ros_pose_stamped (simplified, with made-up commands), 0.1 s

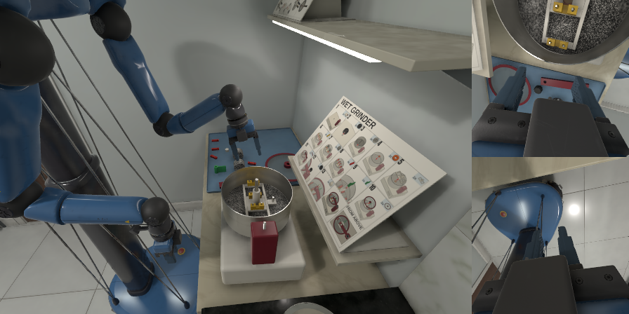R 204 -217 74, -1 0 -100, 0 -100 0, 26. L 491 30 286, 23 -10 -97, -97 2 -23, 73. Base. Camera 409 -621 758, 4 80 -59, 100 -8 -4
right_pose: {position: {x: 0.2043, y: -0.2167, z: 0.0742}, orientation: {x: 1.000, y: -0.001, z: -0.002, w: 0.000}}
right_gripper: {position: 0.0256}
left_pose: {position: {x: 0.4907, y: 0.0302, z: 0.2859}, orientation: {x: -0.688, y: 0.714, z: -0.118, w: 0.048}}
left_gripper: {position: 0.0733}
base: {forward: 0.0000, left: 0.0000, turn_left: 0.000}

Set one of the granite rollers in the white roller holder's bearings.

right_pose: {position: {x: 0.2043, y: -0.2163, z: 0.0744}, orientation: {x: 1.000, y: -0.001, z: -0.003, w: 0.001}}
left_pose: {position: {x: 0.4783, y: 0.0810, z: 0.2607}, orientation: {x: -0.691, y: 0.713, z: -0.109, w: 0.058}}
